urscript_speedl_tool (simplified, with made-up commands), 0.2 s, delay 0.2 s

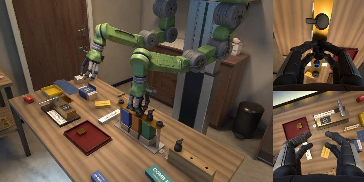R -257 435 978, -37 88 -28, -52 6 85, 37, tips 18 -26 146, 18 26 146, -18 26 146, -18 -26 146. L 26 520 789, 0 100 0, -65 0 -76, 3, tips 19 10 145, 18 -10 146, -18 -8 145, -18 10 145. Base. Camera 1496, 1 47 88, 100 -3 0

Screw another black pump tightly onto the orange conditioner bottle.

right: speedl(in_tool([0.000, 0.000, 0.000, 0.00, 0.00, 0.00]), a=5)
right: rq_move(180)
right: set_thumb([0.000, 0.000, 0.000])
right: set_index([0.000, 0.000, 0.000])
right: set_middle([0.000, 0.000, 0.000])
right: set_ring([0.000, 0.000, 0.000])
left: speedl(in_tool([0.001, -0.001, 0.001, 0.01, 0.00, 1.72]), a=5)
left: rq_move(255)
left: set_thumb([0.000, 0.000, 0.000])
left: set_index([0.000, 0.000, 0.000])
left: set_middle([0.000, 0.000, 0.000])
left: set_ring([0.000, 0.000, 0.000])
set_base([0.000, 0.000, 0.00])
